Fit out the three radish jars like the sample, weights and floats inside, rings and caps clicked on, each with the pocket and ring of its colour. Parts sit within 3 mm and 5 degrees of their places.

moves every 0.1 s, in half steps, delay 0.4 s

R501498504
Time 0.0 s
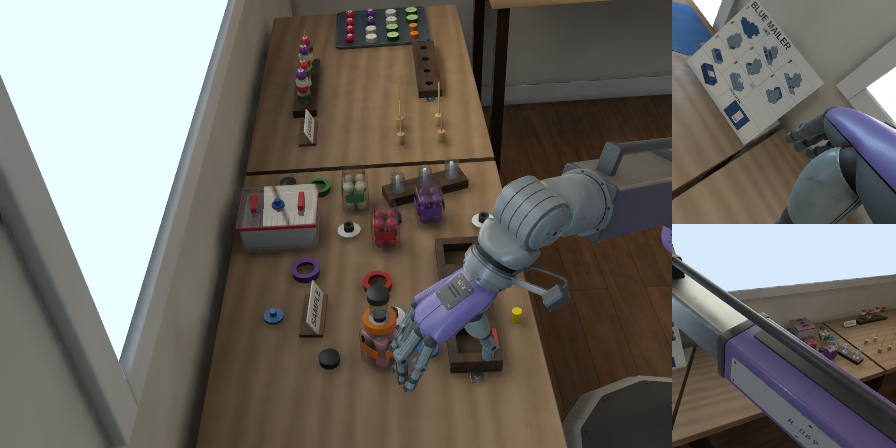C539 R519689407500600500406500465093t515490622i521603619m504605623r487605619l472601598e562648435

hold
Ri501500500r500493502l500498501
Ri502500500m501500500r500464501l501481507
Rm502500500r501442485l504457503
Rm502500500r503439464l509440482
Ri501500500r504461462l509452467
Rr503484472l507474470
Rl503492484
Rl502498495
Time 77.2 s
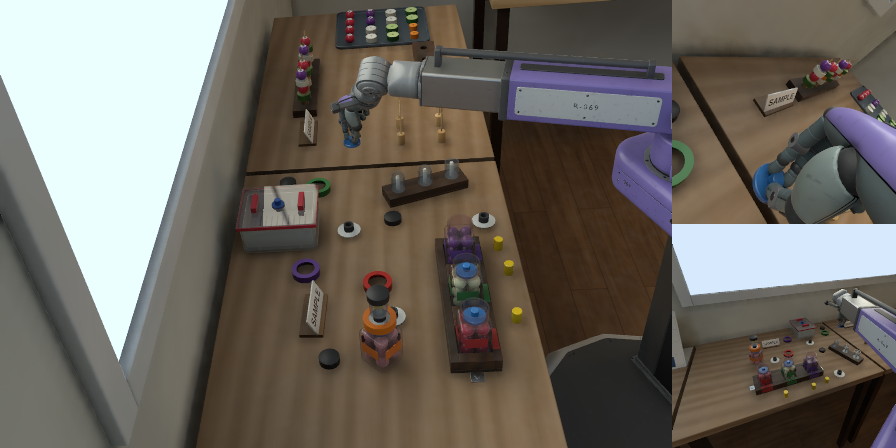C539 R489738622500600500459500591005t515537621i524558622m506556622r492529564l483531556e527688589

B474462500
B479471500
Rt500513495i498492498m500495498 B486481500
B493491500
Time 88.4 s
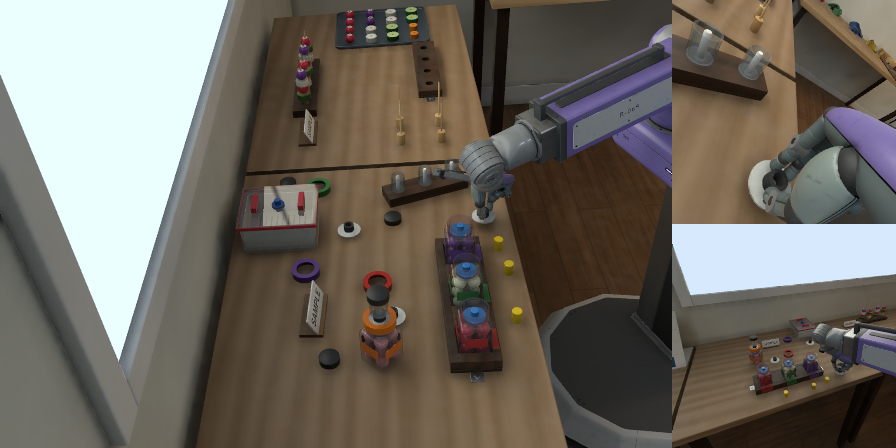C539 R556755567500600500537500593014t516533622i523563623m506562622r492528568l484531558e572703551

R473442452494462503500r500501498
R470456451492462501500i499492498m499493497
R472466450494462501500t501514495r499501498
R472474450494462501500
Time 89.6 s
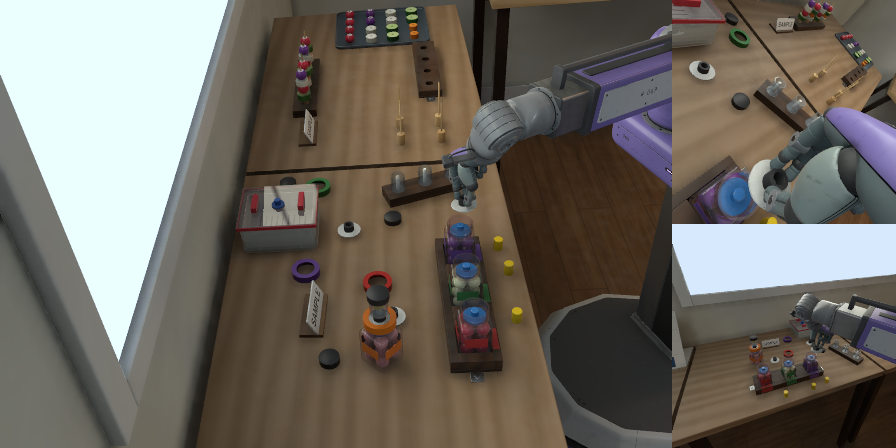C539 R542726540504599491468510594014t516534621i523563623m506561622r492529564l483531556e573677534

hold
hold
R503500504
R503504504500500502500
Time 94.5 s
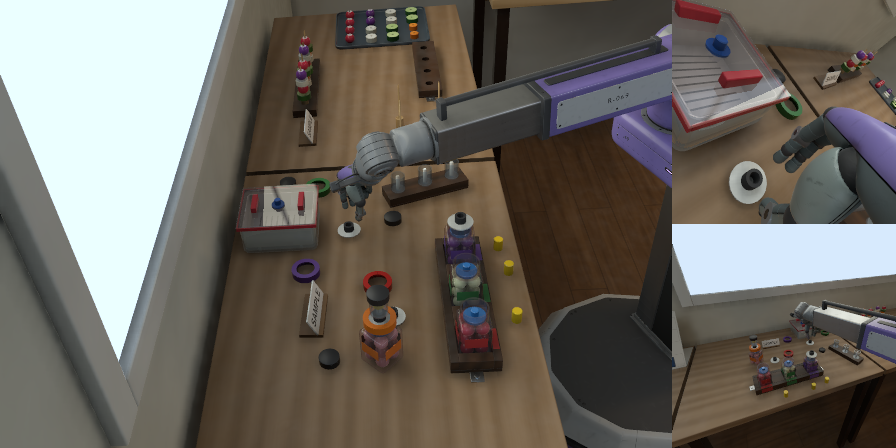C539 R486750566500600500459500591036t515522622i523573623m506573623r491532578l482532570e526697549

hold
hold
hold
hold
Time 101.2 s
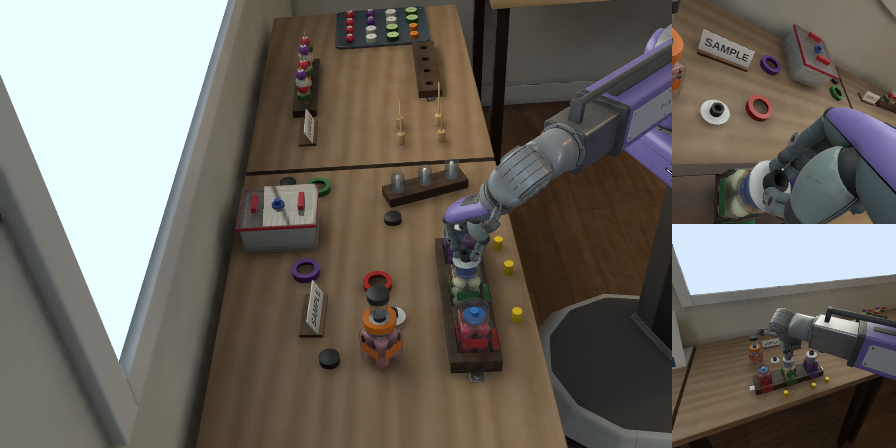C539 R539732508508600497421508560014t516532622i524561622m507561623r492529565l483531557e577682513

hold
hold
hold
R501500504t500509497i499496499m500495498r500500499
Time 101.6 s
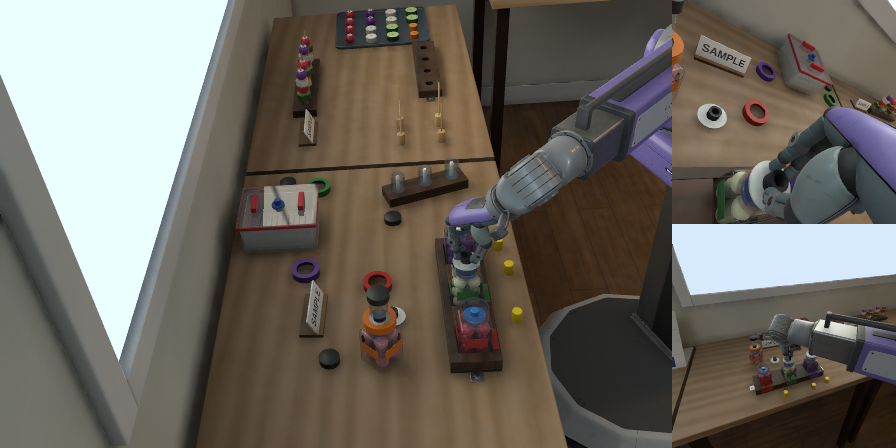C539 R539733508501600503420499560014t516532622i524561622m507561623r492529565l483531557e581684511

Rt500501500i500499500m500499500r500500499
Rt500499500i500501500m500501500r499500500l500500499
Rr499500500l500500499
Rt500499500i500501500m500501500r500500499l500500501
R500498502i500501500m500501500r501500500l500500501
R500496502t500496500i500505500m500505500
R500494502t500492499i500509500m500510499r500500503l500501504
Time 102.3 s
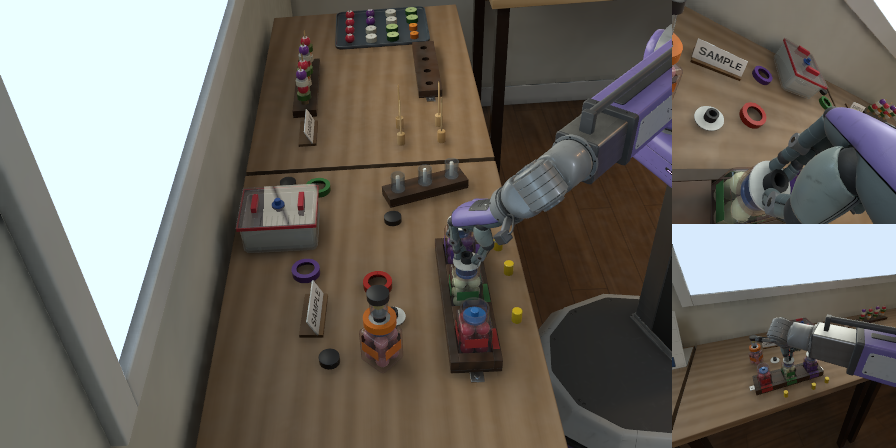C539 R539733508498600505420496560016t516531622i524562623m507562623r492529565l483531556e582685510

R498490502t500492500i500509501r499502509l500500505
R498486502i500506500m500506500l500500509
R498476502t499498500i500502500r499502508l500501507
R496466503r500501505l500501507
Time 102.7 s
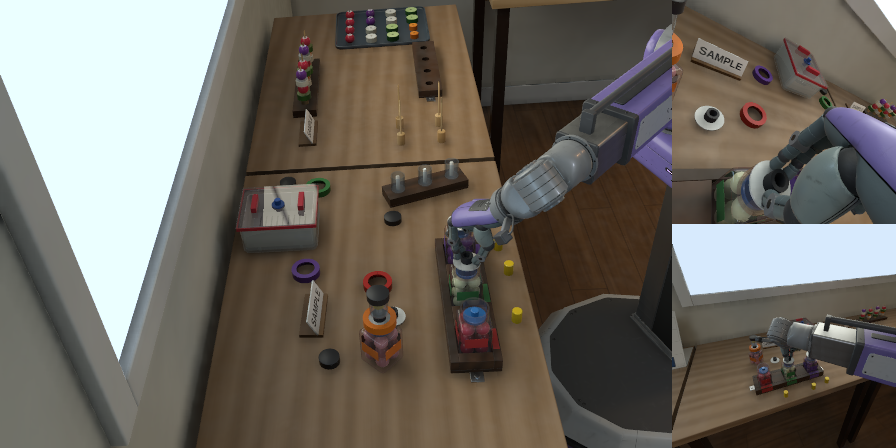C539 R539733507498600505420496560020t516529622i524564623m507564623r492529565l483531556e582685510

R482468499498496500500r500501503l500501506
R460478495498494498500r500500502
R435502490498490498500r500500501
R416526487498486498500
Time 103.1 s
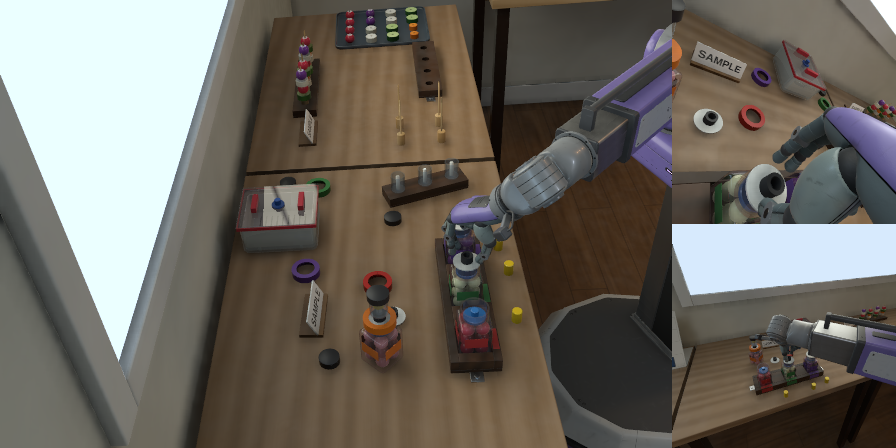C539 R539731507498600505420496560036t515522622i524573623m507573623r491530574l482531565e582683510

R408548485496484499500
R408560485496484499500
R412572486496486501500
R422576488496488501500
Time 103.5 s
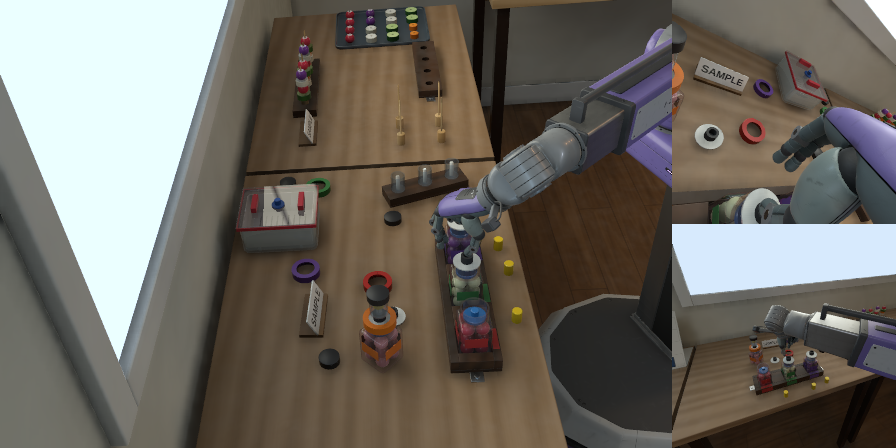C539 R532727506499600504418497557036t515522622i524573623m507574623r491531578l482532570e575680509

R442574493498490500500
R461568497498492500500
R480554500
R492536501
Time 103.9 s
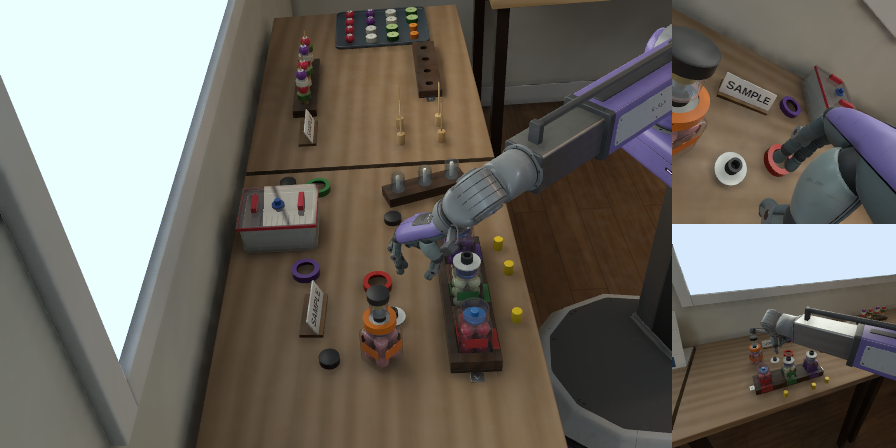C539 R513739503500600502412500548036t515522622i524573623m507574623r491531578l482532570e559689508

R500516502
hold
hold
hold
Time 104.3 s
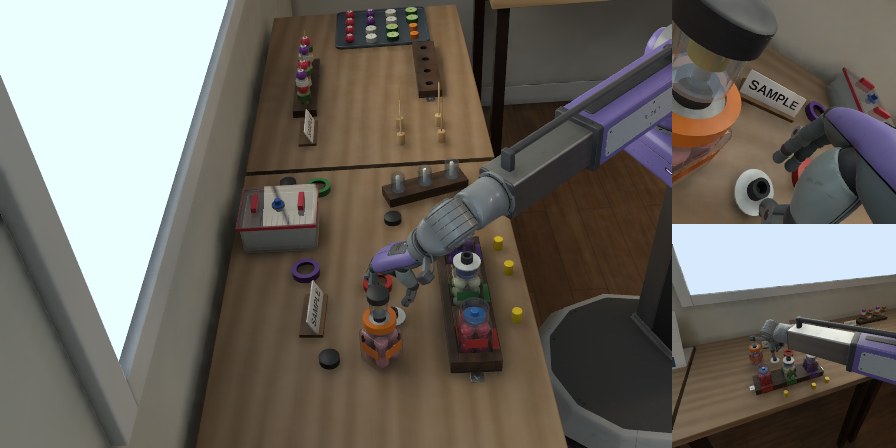C539 R504753501501600501410500543036t515522622i524573623m507574623r491531578l482532570e550700508

R502514502t500503500i500497500m500496500
R504528501t500506500i500493500m500492500
R504528501t500509500i500490500m500490500
R503516504t500511500i500489499m500489500
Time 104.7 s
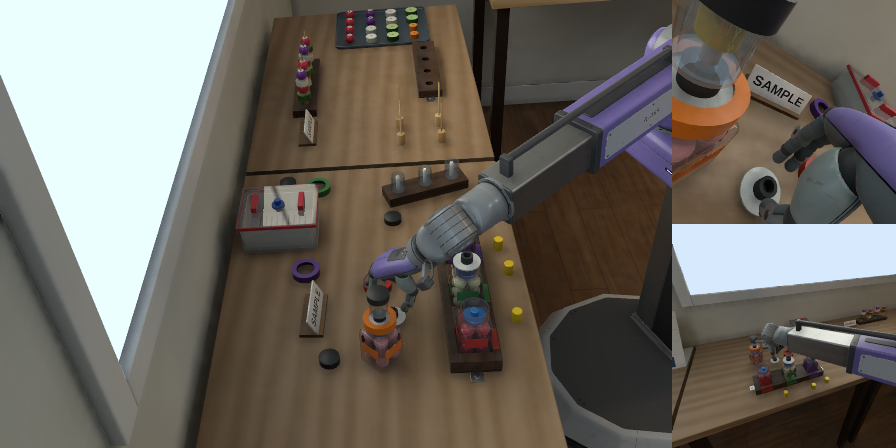C539 R504755501500600500410500543036t515522622i524573623m507574623r491531578l482532570e550702508

Rt500510501i500495500m500494500
Rt500500501i500496499m500495499
Rt501503498i499498500m499497498r500500499
Rt502510495i498495499m499494497r500499496l501500497
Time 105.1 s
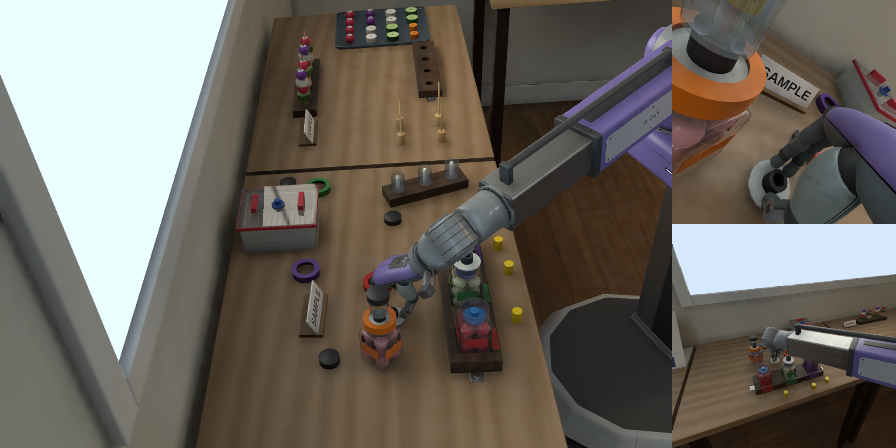C539 R504760501500600501410500543021t515529622i524565623m507565623r491531578l482532570e551706507

Rt502517493i498494499m499493497l501499496
R500498502i499493498r500499496l502499496
Ri499491498m500491497r500499496l501499496
Rr500499496l501499496
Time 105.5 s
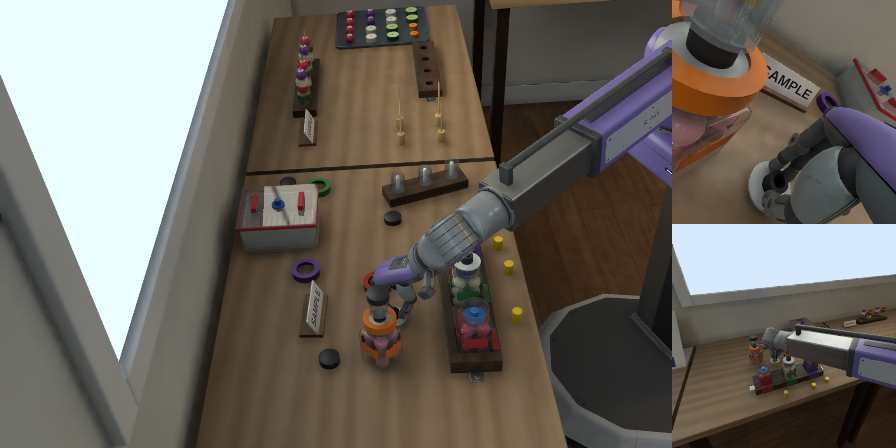C539 R504760501500600500410500543015t515531622i524561623m506561623r491531578l482532570e551707508

Rr500499496l501499496
R500492502t501515495r500499496l501500496
R500482502498500500500t501516494i499493498r500499496
R506466499r500499496l500500498
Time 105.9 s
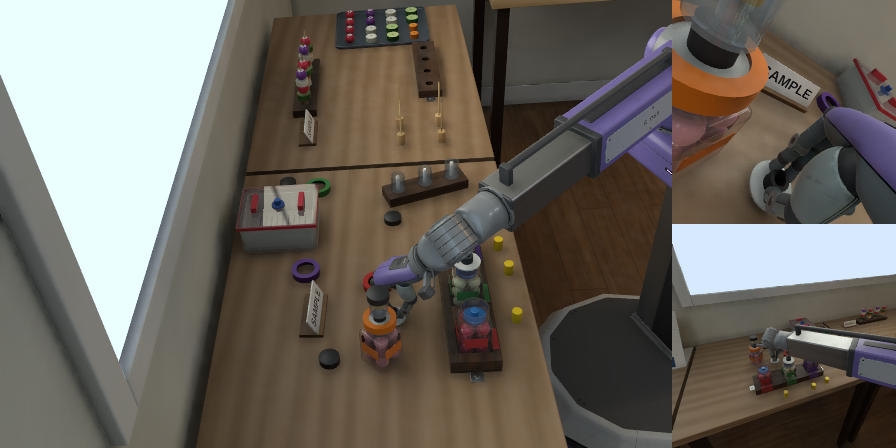C539 R504760501500600500410500543013t516533621i524561623m506560623r492530574l483531564e551707507

R517446493498498500500m499493497r500499496l500500498
R534430483500494498500
R548420473499492494500t501516494r500500496l500501499
R560420464497490494500
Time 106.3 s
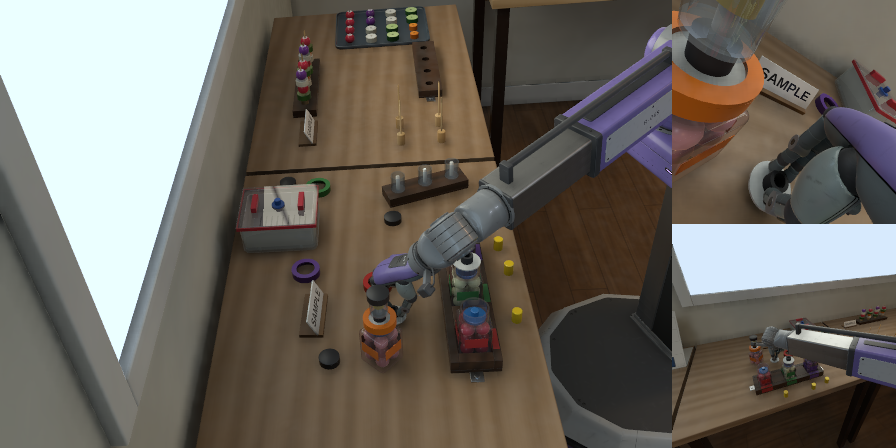C539 R504758501500600500410500543013t515532621i524560622m506560623r492529569l484530560e551706508

R566422461497490494500
R571428458497488493500
R573432456499488492500
R575442455497488493500
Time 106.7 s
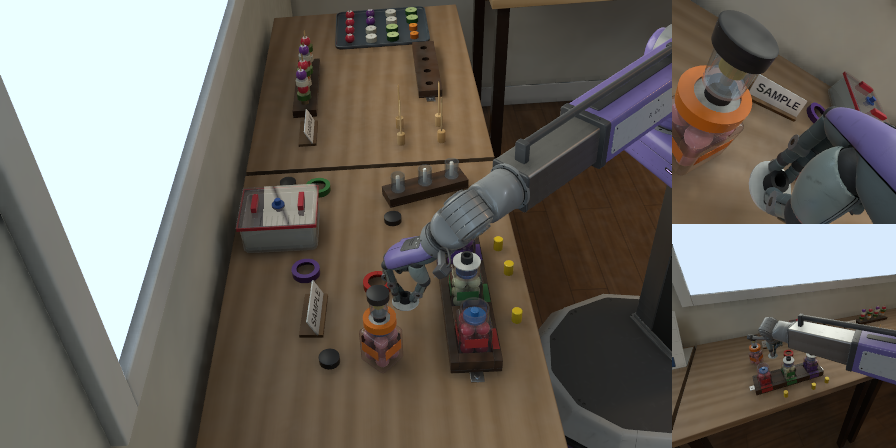C539 R512744496502600499408502539012t515532621i524560622m505560623r492528566l483531557e556695506

R573454458497488493500
R562472464499488492500
R547496471499492494500
R529514482499494496500
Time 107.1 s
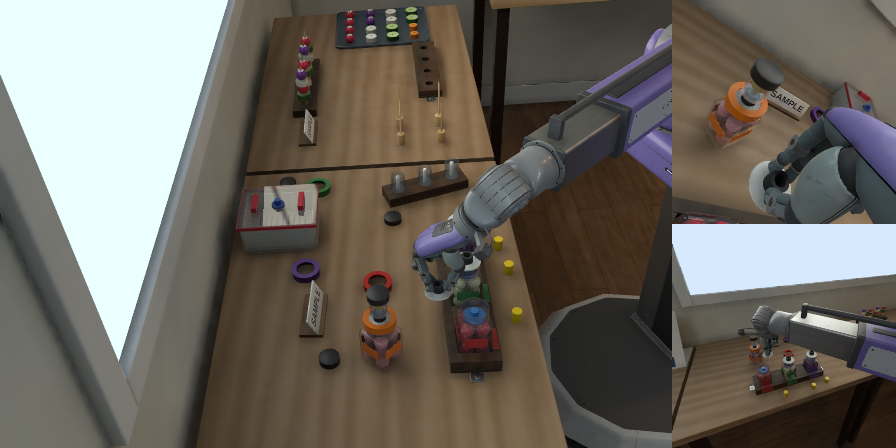C539 R526730487506600498405507532012t515532621i524560622m505560623r492528565l483531557e567681501

R513524493
R504520501
hold
Rt500516494r500501498l501500500
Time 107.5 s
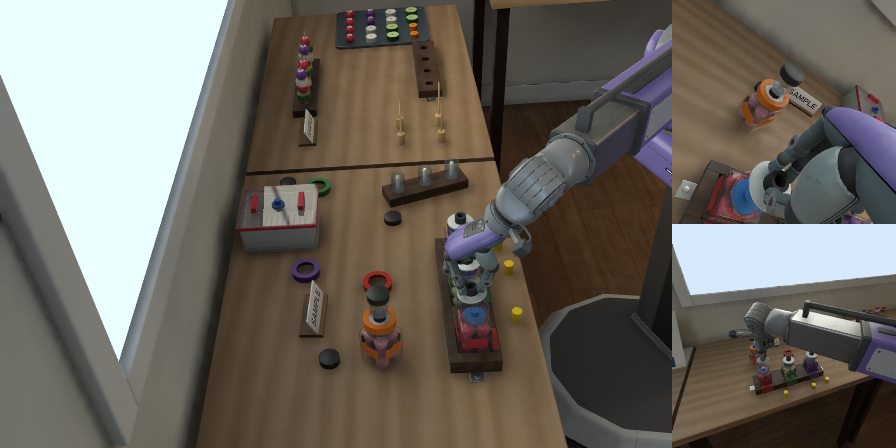C539 R538726479511599497404511525012t515532621i524560622m505560623r492528565l483531557e576676497

R500498502
hold
R500500502
R500504502500500502500m500491496
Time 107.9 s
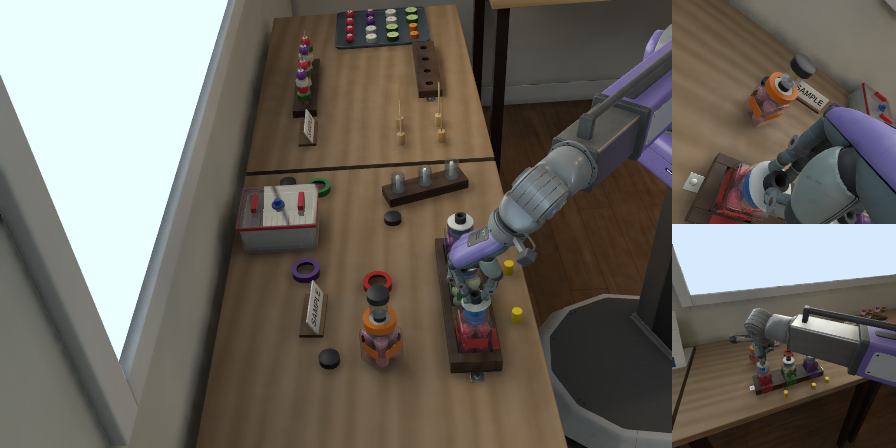C539 R539730479511599497404512524012t515532621i524560622m505560623r492528565l483531557e577679496

R500506500503500506500
R502508500505500507500
R500508500
R498506502
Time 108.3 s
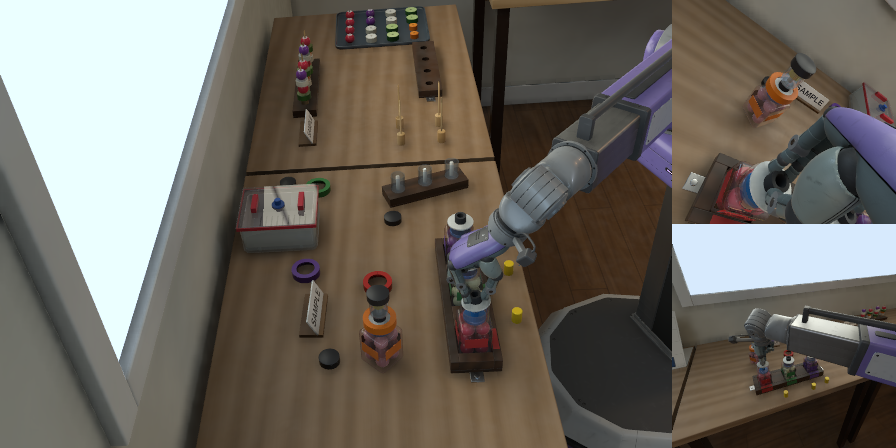C539 R539730479511599497404512524012t514533621i524560622m505560623r492529565l484531556e577679496

R497504505
R497502505501500504500
R501502504502500510500
R504502501503500514500t502515495
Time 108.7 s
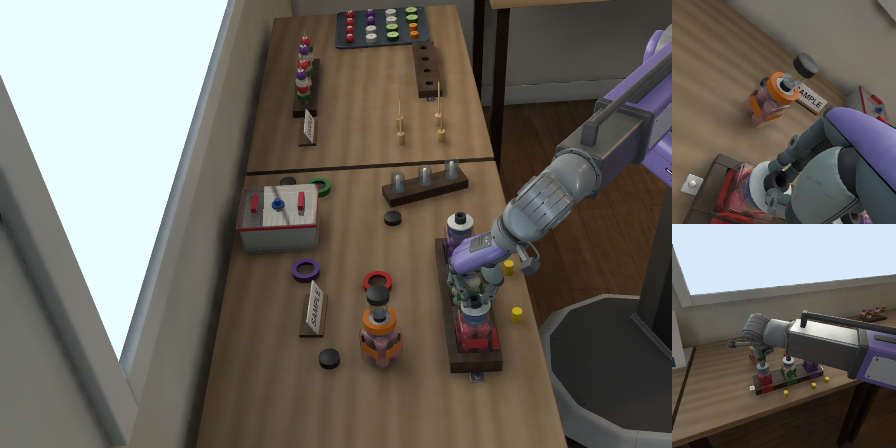C539 R539732478508600500403508524012t514533621i524560622m506560623r492529565l484531556e579681495

R506504501503500514500
R506504501503500514500
R506502501
R502500502501500504500
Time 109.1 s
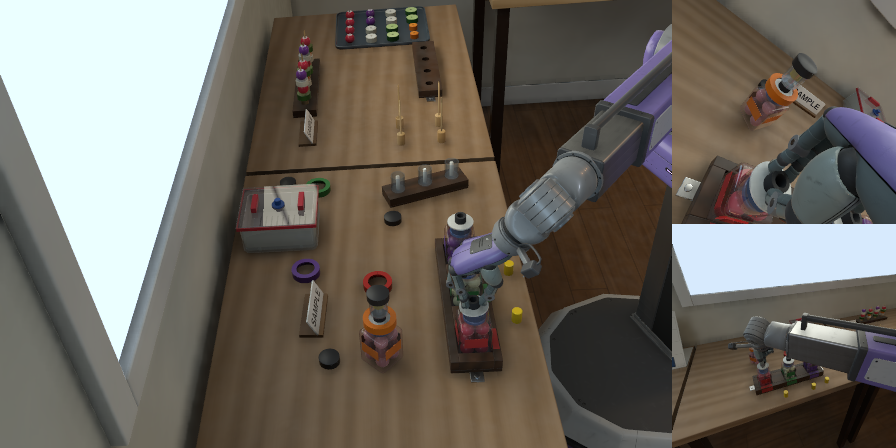C539 R538733479504600501403503524012t514532621i524559622m506560623r492529565l484531556e580683495

hold
Rt503516494i498494498
hold
Rt501508497i499496499m500496498
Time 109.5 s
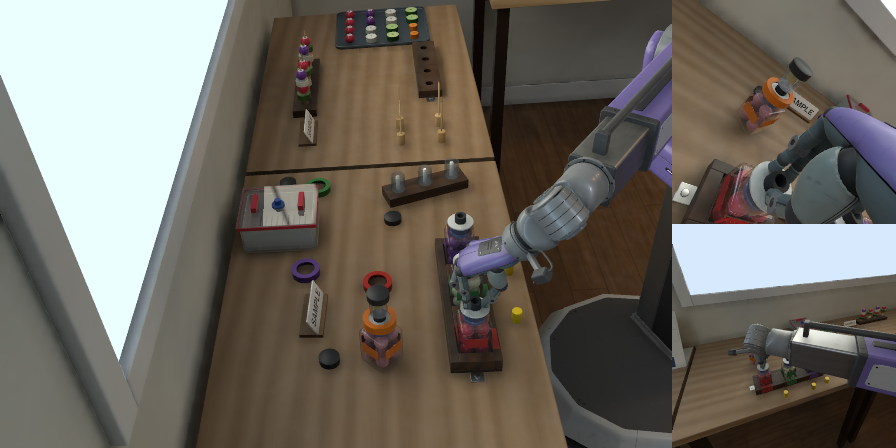C539 R539734478496600503403496524012t514532621i524559622m506560623r492529565l484531556e584685494

Rt499500500i500499500m500499500r500500501
Rt499499500i500499500m500501500r500500499
Rt499499500i500499500r500500499
Rt499499500i500501500m500501500r500500499
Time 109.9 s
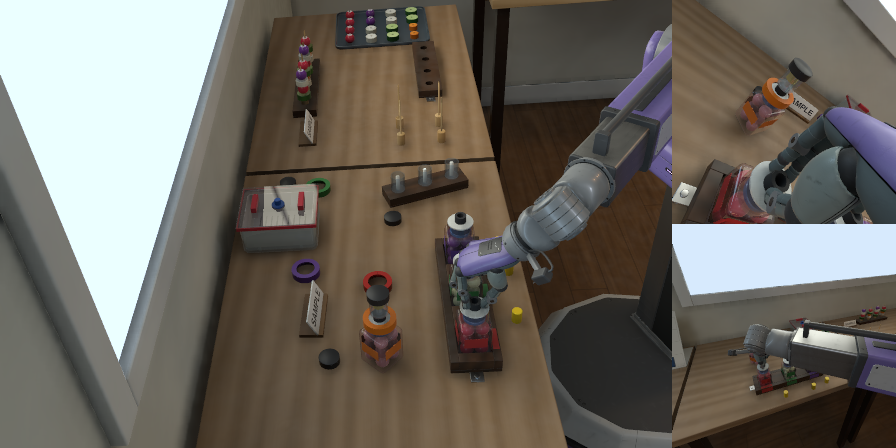C539 R539734478496600503403495524012t515533621i524560622m506560623r492529565l484531556e584686494

Rt499499500m500501500
R500498502t500495500i500505501m500506500r500500501l500500501
R500496502t500490500i500512500m500511499r499500503l499500505
R500492502t501486500i500513500m500513499r499502509
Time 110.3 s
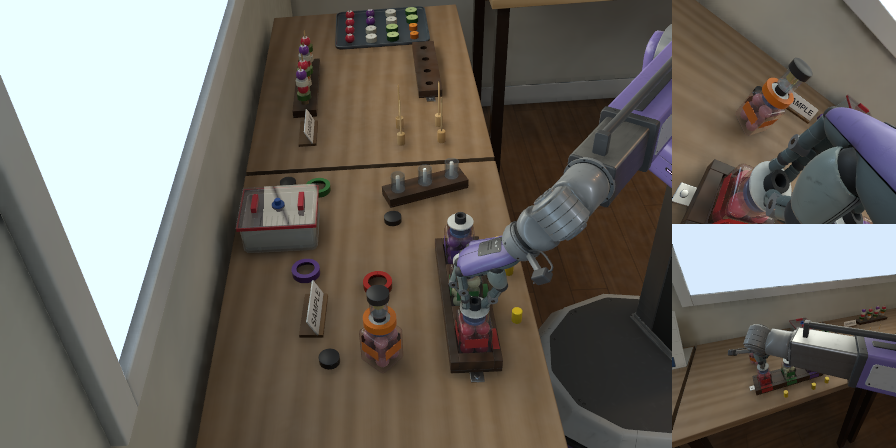C539 R539734478496600503403495524016t514530621i524561623m506561623r493529565l484531556e584686494

R500488502t501488501i500512500m501511500l499501509
R501480504t501490500i500510499m501510500r500501506l500500505
R499470504t500491500i500510499m501510500r500501505l500501507
R488466512500498500500t500490500i500510499m500510500l500501506
R468470526500494500500t500489500i500510499m500511500
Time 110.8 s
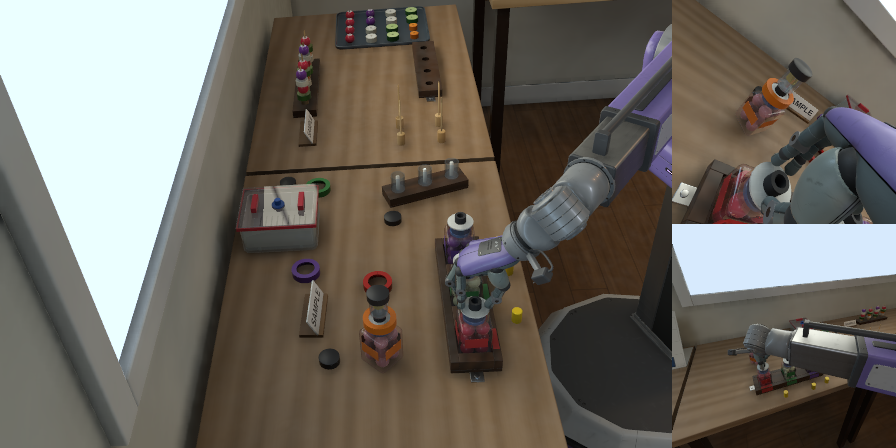C539 R539733478496600503403495524035t514522621i524572624m506572622r492529569l483531560e584685494

R443482545500490498500t500493500i500508499
R424494559498486498500t500497500
R409506570498484498500
R406512573498482500500
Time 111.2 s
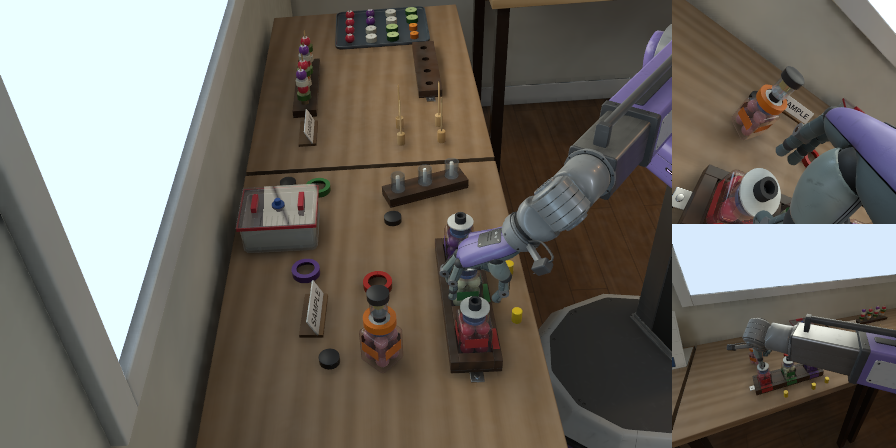C539 R538728479496600503403495524060t515509622i524584623m507584622r492531577l482532568e583681495

R404518573500482500500
R406522573500482500500
R406526573498484500500
R406528575498484500500
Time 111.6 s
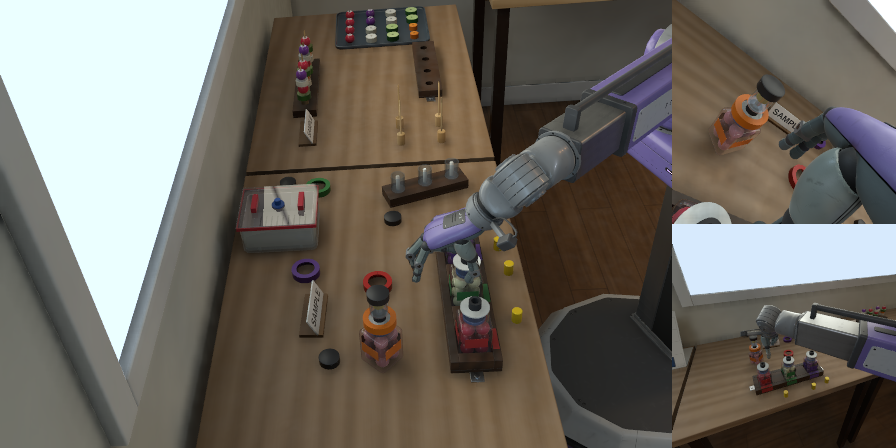C539 R524727490497600502401497515074t515503622i524592622m507592623r492531578l482532570e571679506

R406530573498484500500
R406532573500482500500
R408536572500482498500
R409540570500484498500
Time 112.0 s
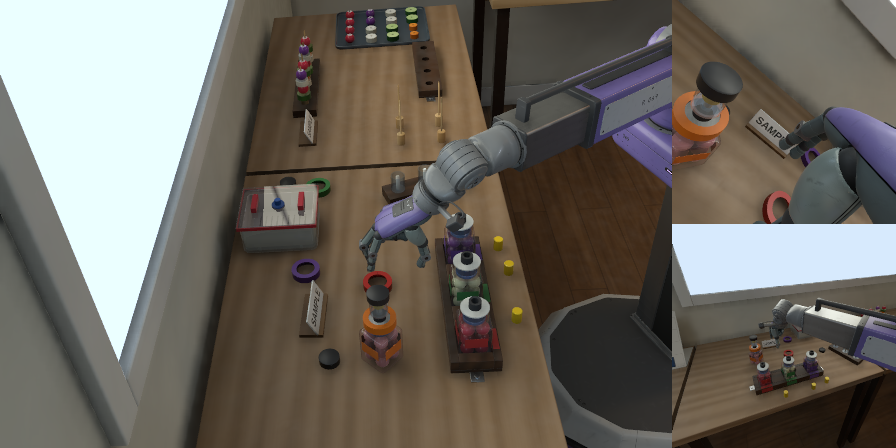C539 R504732504498600501400498503074t515503622i524592622m507592623r492531578l482532570e554683521

R411542568498484500500
R413546567498484500500
R422548562500486500500
R437552553500488500500
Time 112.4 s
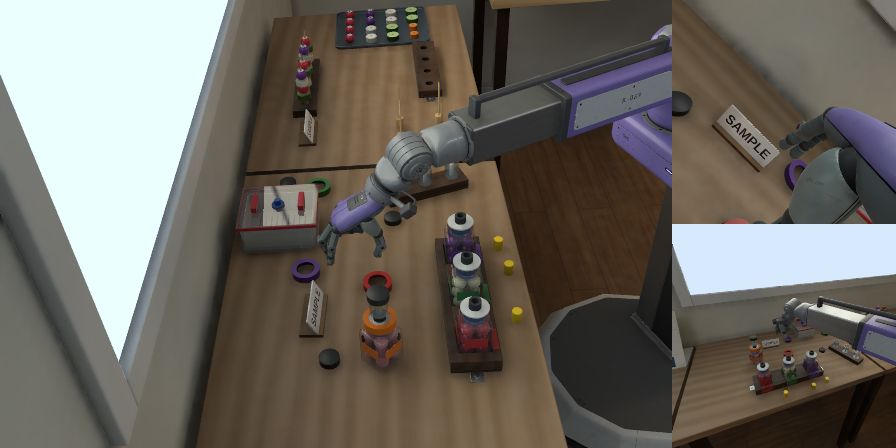C539 R485739519499600500401500490074t515503622i524592622m507592623r492531578l482532570e536689536

R458548534500492500500
R481538518
R495524505
R500510502
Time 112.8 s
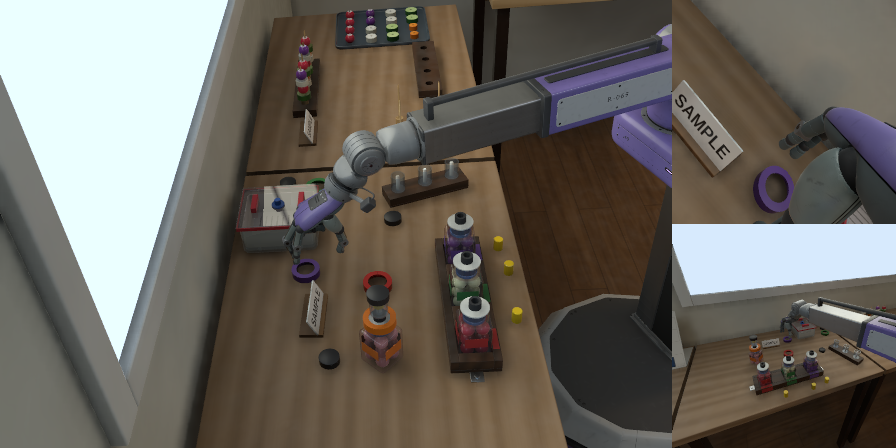C539 R467748532501600500402501479074t515503622i524592622m506592623r492531578l482532570e518697549

R502502502
hold
hold
hold
